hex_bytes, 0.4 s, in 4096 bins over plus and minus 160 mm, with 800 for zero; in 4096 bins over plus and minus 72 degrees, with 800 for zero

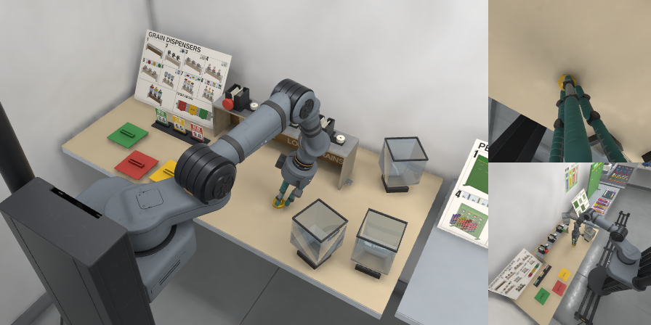R 121 1135 1006, -25 96 10, 78 14 61, 24. Base. Camera 1164, 0 69 72, 100 1 0

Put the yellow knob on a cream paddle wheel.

8347D471B7446B5808FFF800800800
